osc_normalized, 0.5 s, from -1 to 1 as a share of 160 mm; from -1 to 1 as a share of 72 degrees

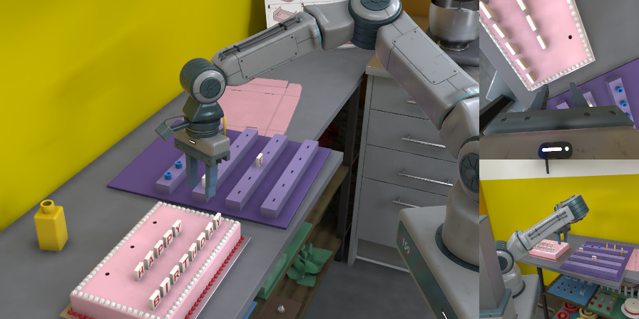R 536 -247 104, 4 4 -100, 61 -79 0, 42. Base. Camera 599 847 804, -11 -86 -50, -99 13 0

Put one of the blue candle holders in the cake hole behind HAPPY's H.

[0.183, -0.421, -0.054, 0.021, -0.080, -0.484, 0.24, 0.000, 0.000, 0.000]
